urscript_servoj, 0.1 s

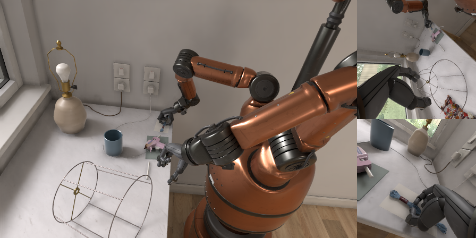R joints 13 79 -51 107 -43 -70 52, 401 -379 761, 14 31 -94, 97 -25 6, 5, tips 15 24 90, 16 46 92, 6 37 57, -9 35 50. L joints 11 -5 -11 129 -145 -31 51, 388 269 1139, 37 20 -91, -41 91 3, 50, tips 12 -8 104, 20 -70 106, 6 -71 106, -9 -34 55. Torso joints 193. Camera 416 737 1688, -6 -79 -62, -99 -2 12
servoj([0.2313, 1.3764, -0.8854, 1.8589, -0.7582, -1.2231, 0.9019]) # right
rq_move(240) # right
set_thumb([0.015, 0.024, 0.090]) # right
set_index([0.016, 0.046, 0.092]) # right
set_middle([0.006, 0.037, 0.057]) # right
set_ring([-0.009, 0.035, 0.050]) # right
servoj([0.1838, -0.0789, -0.1917, 2.2550, -2.5372, -0.5385, 0.8922]) # left
rq_move(97) # left
set_thumb([0.012, -0.008, 0.104]) # left
set_index([0.020, -0.070, 0.106]) # left
set_middle([0.006, -0.071, 0.106]) # left
set_ring([-0.009, -0.034, 0.055]) # left
set_torso([0.193])

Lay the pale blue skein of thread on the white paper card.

rq_move(233) # right
set_thumb([0.015, 0.021, 0.091]) # right
set_index([0.016, 0.048, 0.092]) # right
set_ring([-0.009, 0.035, 0.051]) # right
set_thumb([0.013, -0.008, 0.104]) # left
set_middle([0.006, -0.071, 0.105]) # left
